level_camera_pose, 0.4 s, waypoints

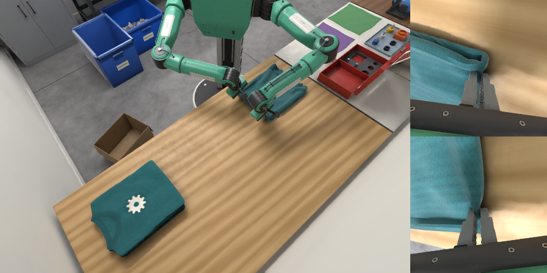R 129 1061 897, 30 92 24, -71 39 -59, 8. L 241 1059 747, 30 92 24, -72 39 -58, 6. Base. Camera 1900, -6 86 51, 100 7 0
R532765474530592524429539441008 L560765437530592524428539442006 B500500500

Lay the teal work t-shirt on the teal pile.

R533764474529593523429537441008 L561763437529593523427537442004
